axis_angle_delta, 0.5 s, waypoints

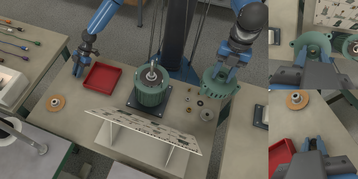R 399 -503 22, 56 -32 -77, -49 -87 0, 23. L 485 162 313, 25 -6 -97, -22 -98 0, 39. Base. Camera 938 -45 914, -49 -13 -86, -20 98 -3

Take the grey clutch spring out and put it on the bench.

right position: 0.0 0.0 -0.3; rotation: -0.97 -0.25 -0.03 0.1; gripper: 4.3
left position: -0.1 0.0 0.1; rotation: -0.29 -0.96 0.00 0.1; gripper: 2.9
base: 0.0 0.0 0.0
